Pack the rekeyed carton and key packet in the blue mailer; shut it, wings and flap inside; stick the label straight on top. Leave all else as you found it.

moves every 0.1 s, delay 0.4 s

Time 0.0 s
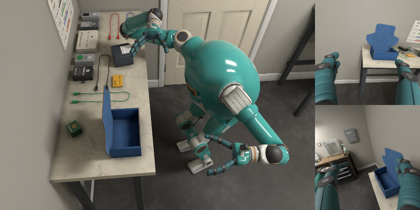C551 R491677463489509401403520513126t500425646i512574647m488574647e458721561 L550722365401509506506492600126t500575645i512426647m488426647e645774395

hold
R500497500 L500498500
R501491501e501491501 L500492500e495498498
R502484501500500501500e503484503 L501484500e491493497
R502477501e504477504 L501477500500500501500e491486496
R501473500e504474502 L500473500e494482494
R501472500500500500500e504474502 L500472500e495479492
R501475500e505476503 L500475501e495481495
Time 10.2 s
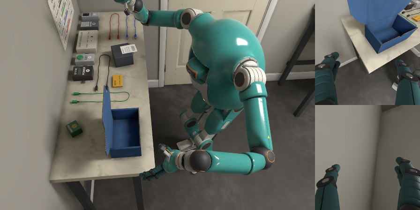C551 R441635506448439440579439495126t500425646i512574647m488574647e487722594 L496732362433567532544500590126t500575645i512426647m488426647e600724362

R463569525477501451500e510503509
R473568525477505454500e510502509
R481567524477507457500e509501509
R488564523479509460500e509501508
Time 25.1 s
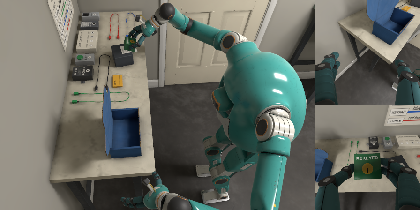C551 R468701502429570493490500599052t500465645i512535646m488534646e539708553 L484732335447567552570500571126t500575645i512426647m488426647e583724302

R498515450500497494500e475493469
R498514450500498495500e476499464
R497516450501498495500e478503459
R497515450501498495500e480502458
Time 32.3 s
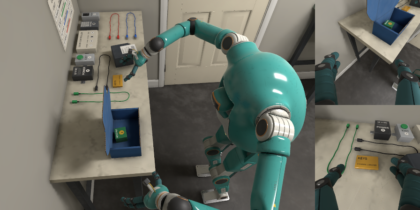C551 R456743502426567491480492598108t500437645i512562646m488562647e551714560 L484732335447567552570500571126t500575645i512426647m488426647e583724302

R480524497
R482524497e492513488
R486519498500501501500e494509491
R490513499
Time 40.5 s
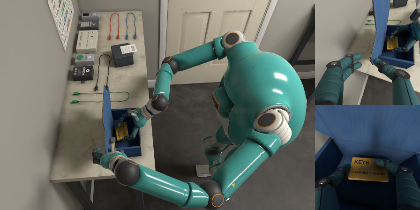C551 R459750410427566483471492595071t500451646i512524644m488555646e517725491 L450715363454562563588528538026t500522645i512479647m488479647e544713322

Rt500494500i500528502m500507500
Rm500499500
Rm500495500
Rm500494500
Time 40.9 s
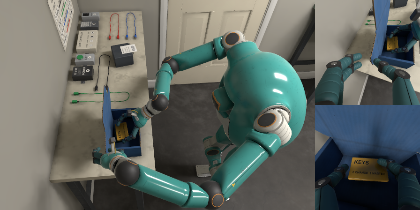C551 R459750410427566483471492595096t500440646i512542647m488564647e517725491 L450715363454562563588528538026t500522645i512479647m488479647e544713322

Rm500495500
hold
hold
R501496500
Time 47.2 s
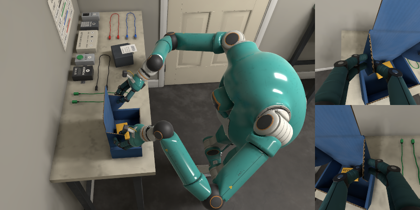C551 R456725435429561465468517593000t500492645i512507646m488508646e519713524 L461725383424560523515482597000t500509645i512493646m488493646e550732327

R509516499498500520500e539555495 L509514502499501520500
R508517499498500520500t500513494m500492497e544553492 L508515502498500520500
R507516499498500519500e547549490 L506515502498500519500
R505515499499500516500e542539489 L505513502498500516500
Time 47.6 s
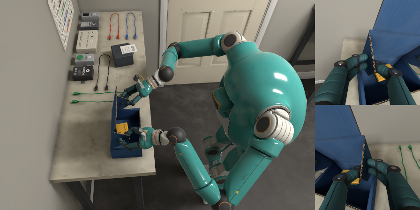C551 R461729435415539464467514593000t500492645i512507646m488507645e527731524 L465729384410539520515486598000t500509646i512493646m488493646e562743325

R503511499500499512500e530525492 L503510501498500512500
R501507499 L501506501
L500503501500501502500t500488493m500507497
R500502499500500501500
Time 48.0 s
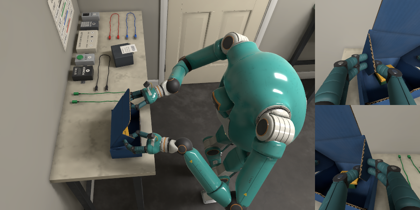C551 R464734435408513464464507593000t500491646i512507646m488507645e544753521 L468734384403513519518493598000t500509646i512492646m488493646e578756329

R500503499
hold
hold
Rt500507497i500495498m500496499
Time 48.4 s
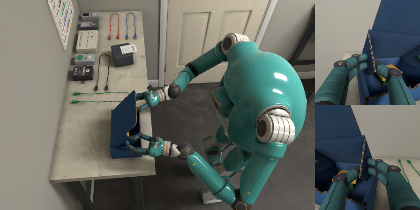C551 R465736435407503463464504593000t500491646i512507646m488507645e552759519 L470736385402503519519496598000t500509645i512492646m488493646e584761333

R500502499t500501500i500499500m500499500
Rt500498500i500502500m500501500
Rt500497500i500503500m500503500
Rt500496500i500504500m500504500
Rt500493500i500508500m500508500
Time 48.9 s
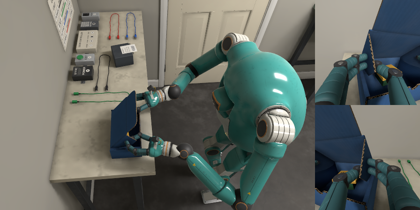C551 R465737435407502464464504593000t500491646i512508646m488507646e552759519 L470736384402503519519496598000t500509645i512492646m488493646e584761333

Ri500508500m500509501
Rt500496499m500509500
Ri500502500m500507501
Rm500501500
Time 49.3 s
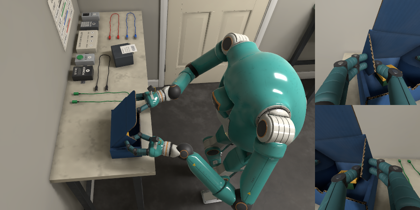C551 R465737435407502463463503593009t500486646i512512647m488513646e552759519 L470736384402503520519496598000t500509645i512492646m488493645e584761333

R500500501i500499500m500497500
R501499501
R508494504502498498500m500497500
R519486508504494495500
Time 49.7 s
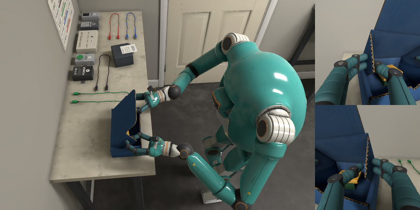C551 R465737435407502463463503593020t500482645i512518647m488521647e552759519 L470736385402503520520496598000t500509645i512493646m488493645e584761333

R524475515505491494500e486471538
R523466521505490493500e481458546
R517459519505490493500e476451540
R509453510505492494500e471450524
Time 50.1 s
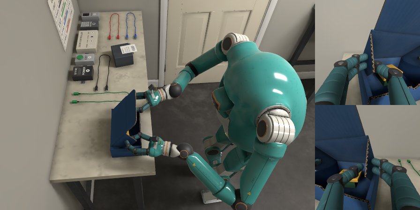C551 R469734436409506460460502592018t500482645i512517647m488518646e551757523 L470736385402503520520496598000t500509645i512493646m488493645e584761333

R503449500504494495500e466452508
R500446492503495496500e464453497
R499450487503495496500e465457488
R499455482502496497500e468463481
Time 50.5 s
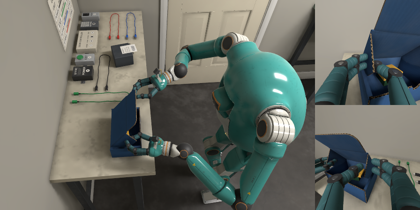C551 R477717443416518449448500585018t500482645i512517647m488517646e542738539 L470736385402503520520496598000t500509645i512493646m488493645e584761333

R499470471502497498500e471476470
R500489458e474491457 Lt500487493m500507498
R500503449e478502450
R500509446e482505447
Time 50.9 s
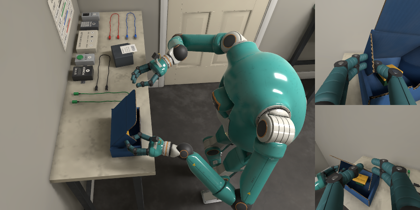C551 R477696438421524444442500581018t500482645i512517647m488517646e527720535 L470736385402503520520496598000t500509645i512493646m488493645e584761333

R501510447e487505449
R502511450e492505453
R505515461499500501500e498509466
R509522478e504516483
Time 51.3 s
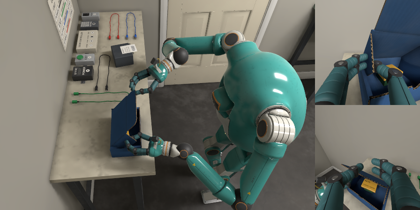C551 R477695417422525443441499581018t500482645i512517647m488517646e517718514 L469736385402503520520496598000t500509645i512493646m488492646e584761333

R512528492499500501500e508521497
R513530499e511523504
R511534501e512524508
R506535501e513523510 L500497500500500501500
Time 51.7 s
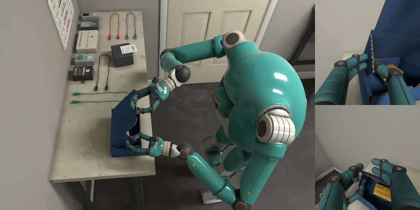C551 R479701401421524443441499581018t500482645i512517647m488517646e516722499 L470736385402503520520496598000t500509645i512493646m488492646e584761333

R500535501e513521510 Li500506498
R494533501e511517510 L500497500
R492528500m500501501e508513509
R493518500
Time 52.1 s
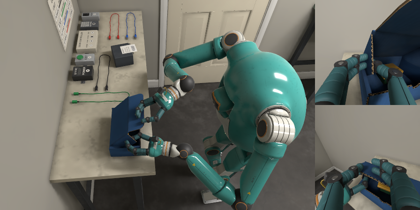C551 R483712401421523443441499581018t500482645i512517647m488517646e519729500 L469737385402503520520496598000t500509645i512494645m488492646e584761333

R497508501
R499502501500500500500m500503501
R503495502m500503502
R509487502499500501500m500504502
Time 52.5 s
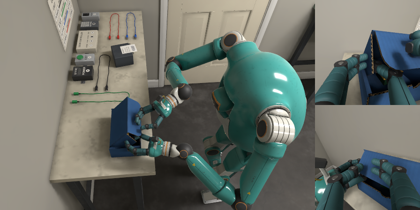C551 R481724400421523443441499581017t500482645i512517647m488515646e524736503 L469736385402503519519497598000t500509645i512493646m488492646e584761333

R511483502
R508485501e495493497
R505489501
hold
